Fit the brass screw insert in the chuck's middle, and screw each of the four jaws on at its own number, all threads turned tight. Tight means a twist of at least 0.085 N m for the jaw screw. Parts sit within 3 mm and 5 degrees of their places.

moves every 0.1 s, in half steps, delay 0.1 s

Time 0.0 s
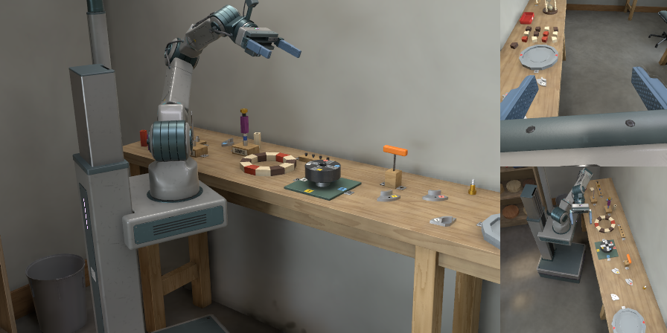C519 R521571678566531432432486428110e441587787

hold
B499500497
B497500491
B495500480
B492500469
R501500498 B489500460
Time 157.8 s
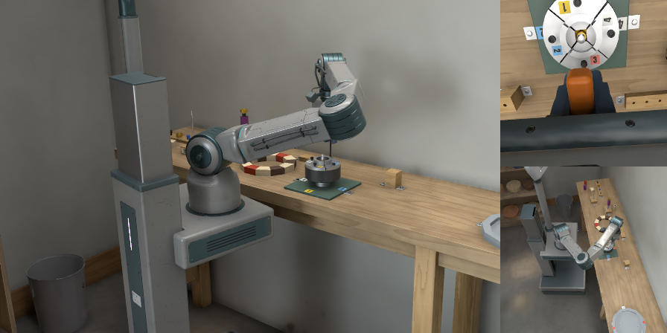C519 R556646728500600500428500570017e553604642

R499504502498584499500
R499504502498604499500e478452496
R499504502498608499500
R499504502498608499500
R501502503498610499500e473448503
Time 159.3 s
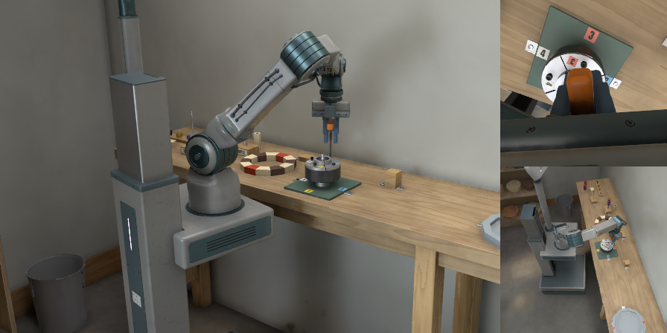C519 R556646730500600501592501460017e528563650

R501502498496606499500
R501502498497606501500e458460538
R501502498497606501500
R501502498497608501500
R499502497496608500500e469476531
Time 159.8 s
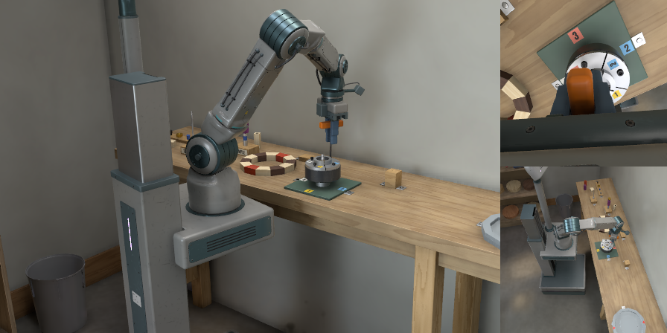C519 R557646729500600501507501400017e516552661

R499502497497606501500e489492511
R499502497498606499500e501500498
R499502497498600499500e503502497
R500502500499564502500
hold
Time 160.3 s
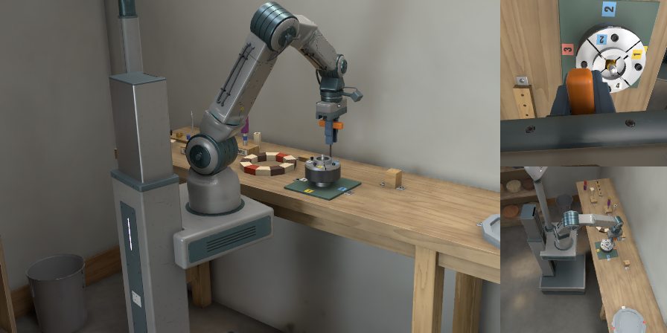C519 R557646729501600500431500427017e514551662

R500502500500506500500
R500502500500502500500
hold
R502502501501490503500
R502498501500482500500e514510486
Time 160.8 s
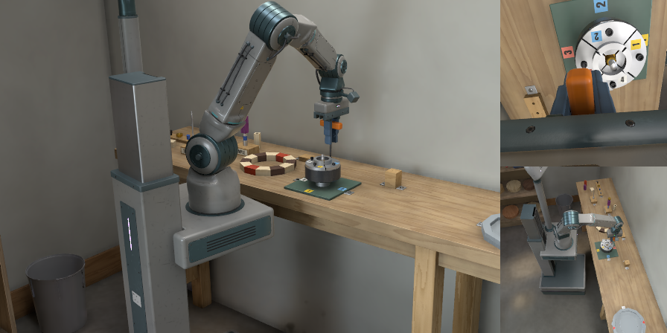C519 R557647729501600500429500430017e514551662

R500484500500484500500
R500472500500482500500
R494476500502452501500
R489490500502416501500
R488498498502396501500
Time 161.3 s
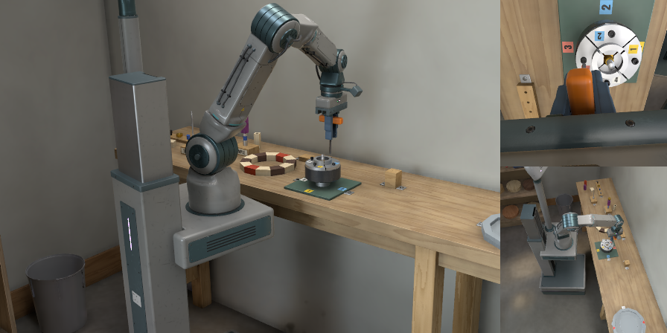C519 R555642729500600500462500407017e516553656

R487498500501392498500
R487500500503392499500e548548458
R485500499502392501500e553554460
R487500500502392501500e551554466
R485500501500392500500e548554473
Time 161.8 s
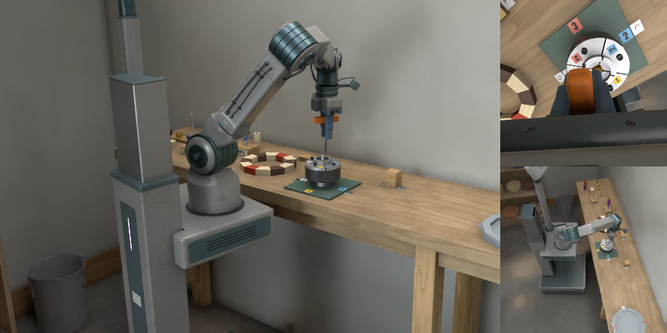C519 R552642729500600500558500418017e529566645

R485502499500392500500
R488500498500392500500
R487500500502392501500
R485500499502394501500e543560488
R485500499502394501500e541562492
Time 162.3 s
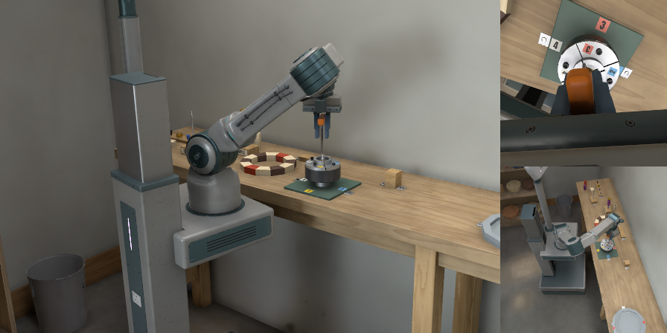C519 R549642728500600500600500495017e540581640

R485500499500392500500e539560500
R485500499500392500500e537558503
R487500500500392500500e534556506
R487502500502392501500e531556507
R485502499502392501500e526548512
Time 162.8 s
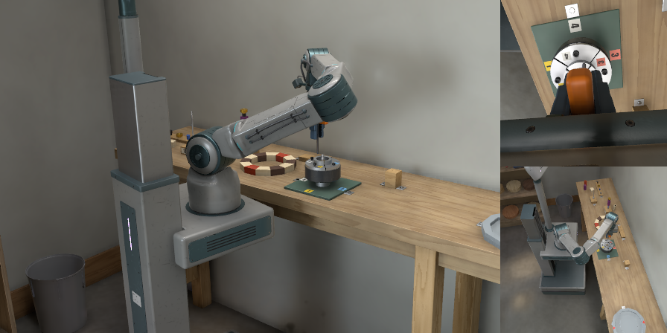C519 R545642728500600500550500587017e550597641

R485500499500394500500e512520507
R487500500500400500500e501500503
R489502500500422500500e496492499
R494504500500446500500e501502498
R496506499500472500500
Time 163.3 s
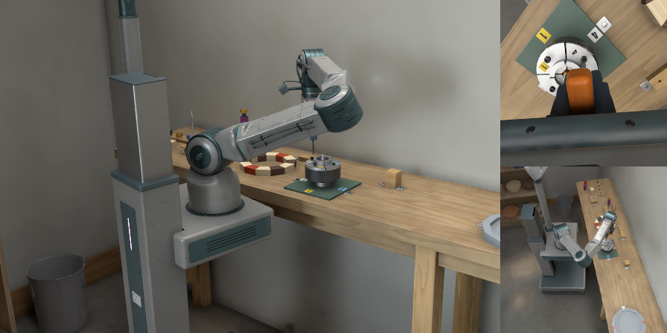C519 R542643728500600500478500597017e551599642

R498508499500490500500
R500506500
hold
hold
hold
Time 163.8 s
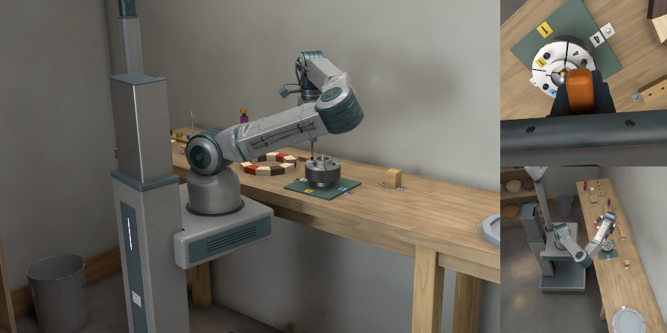C519 R542644728500600500470500595017e552600642

R500502500
R498504499500502500500
R498504499
R500504500
R500506500
R500508500500506500500
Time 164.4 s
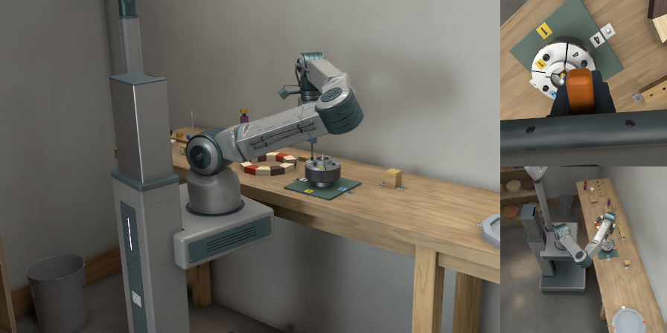C519 R541645728500600500470500595017e552601641

R499506502500542500500
R499504502500582500500
R499504502498600499500e472446494
R501502503498604499500
R501502503498604499500
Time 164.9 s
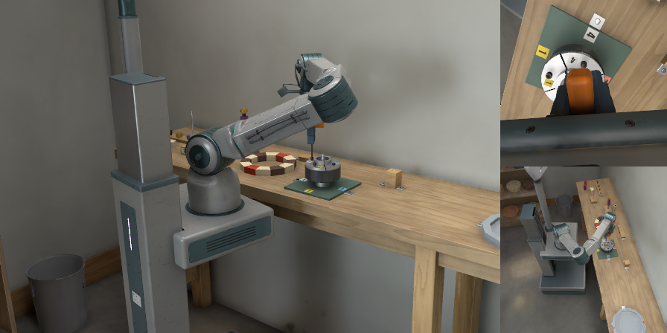C519 R541646728500600500537500593017e546590640

R501502503500604500500
R502502501500604500500e461444502
R502502501498604499500
R502502501498604499500
R502502501498604499500
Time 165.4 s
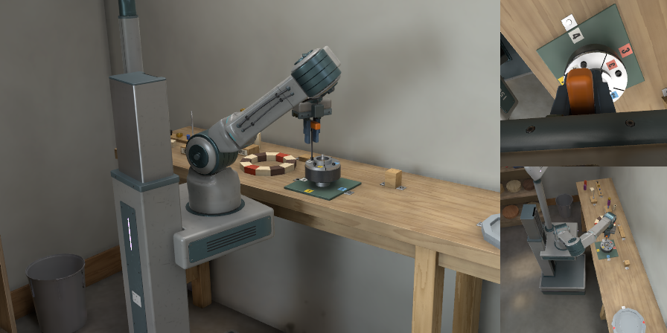C519 R542646729500600500599500513017e535573642

R503502499498604499500
R503502499497604501500e449446522
R503502499497602501500
R501500498498602499500
R501500498498604499500
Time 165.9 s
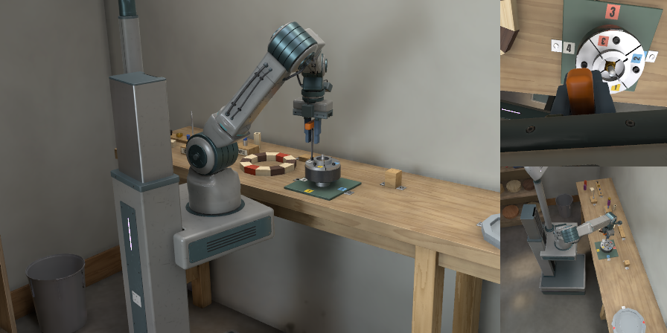C519 R542646729500600501575500433017e520558648

R501500498497604501500
R501500498497602501500e447460538
R501500498498602499500e467476524
R499500497498604499500e488490508
R499500497499604502500e497498501
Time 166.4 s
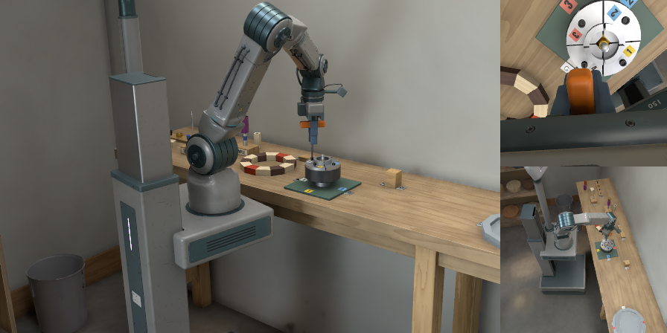C519 R543646728501600500488500401017e510550656

R499500497499602502500e500500500
R499500497497602501500e508506495
R498500499497604501500e509508493
R498500499499596502500e495498502
R498500499500560500500
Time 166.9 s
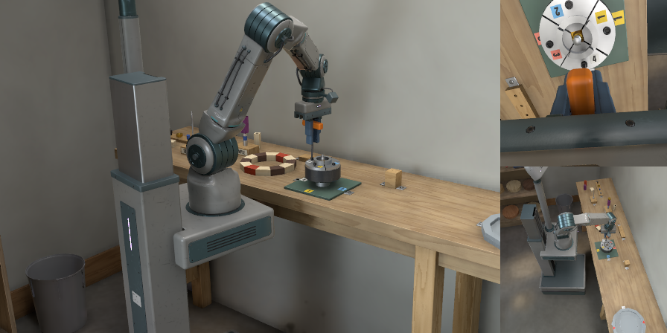C519 R543646728500600500413500451017e509550655

R500500500500522500500
hold
hold
R499490502e505504491
R499482502500494500500e515512478
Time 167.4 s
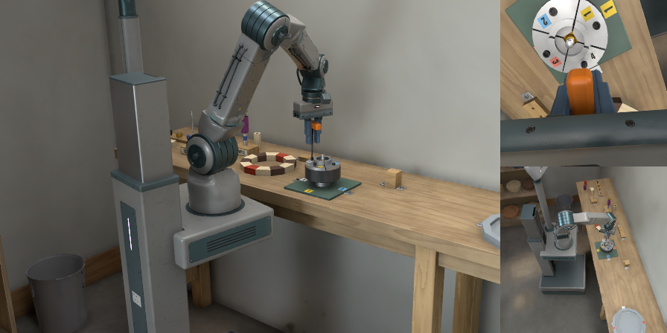C519 R542646728500600500409500459017e509549656

R502486501502460501500e542532462
R503496499502422501500e563548457
R502502501501400498500
R500502504501392498500
R500500504500390500500e568562472
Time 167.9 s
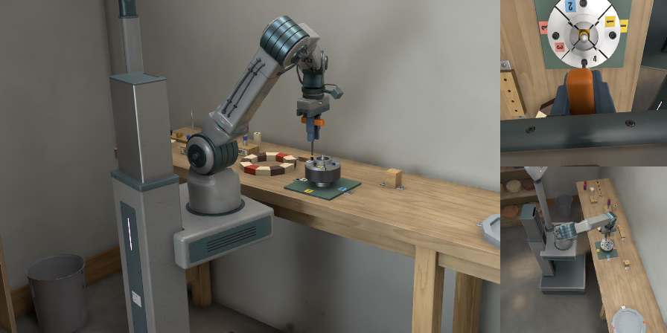C519 R542644728500600500456500410017e522561646

R501500503502390501500
R499502502502392501500
R497500503501392498500e544550491
R499500504501390498500
R497500503500390500500
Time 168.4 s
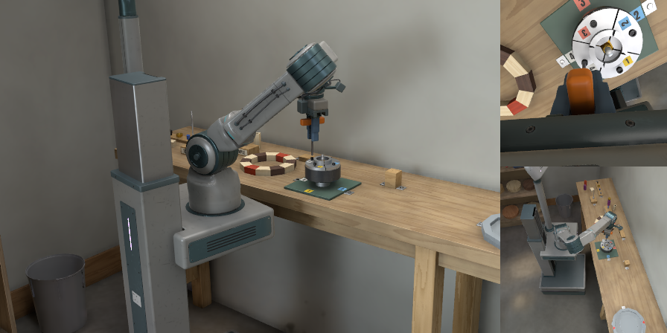C519 R542644729501600500553500415017e537576641

R497502501501390503500e548564497
R497500501502390501500
R498500499502390501500e542566503
R496500500500390500500
R496502500500390500500e536564511
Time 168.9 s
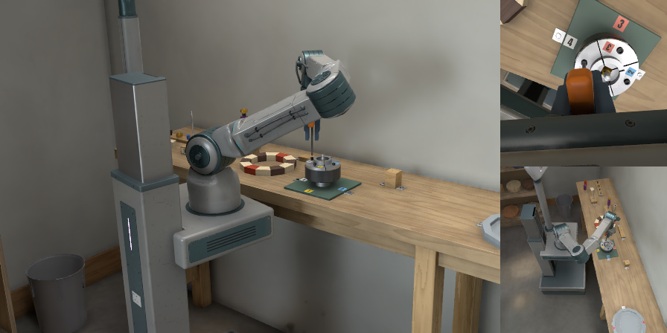C519 R542644729500600500599500511017e548593641

R496500499500390500500
R499500497502390501500e516532504
R499500497502390501500e504510500
R498502495500390500500e500500496
R499502497500390500500e499498497
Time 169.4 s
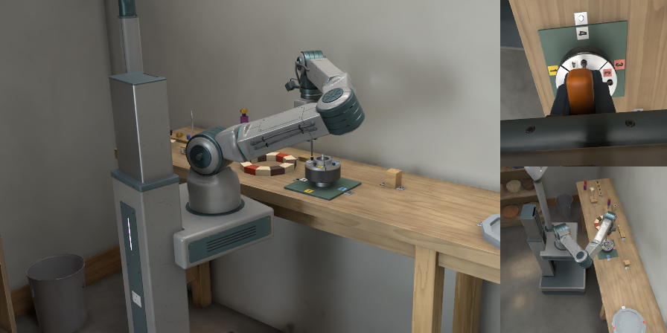C519 R541644728500600500552500586017e552601642

R501502498502390501500e499502497
R501500498502388501500e498500495
R501500496502388501500e498498495
R501500496500390500500e501502496
R503502499500390500500e501500498
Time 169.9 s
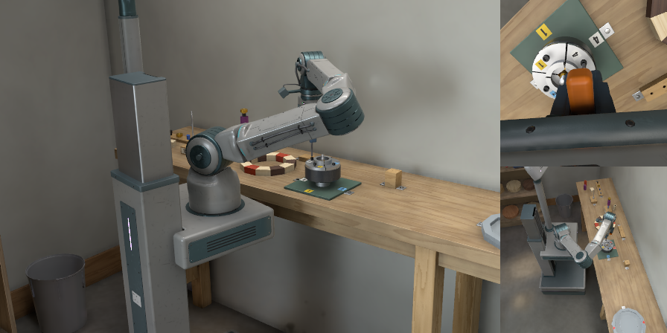C519 R541644728500600500454500589017e552601641

R503502499502392501500e504512500
R501500498502426501500
R500500500501470498500
hold
R500500500500500500500
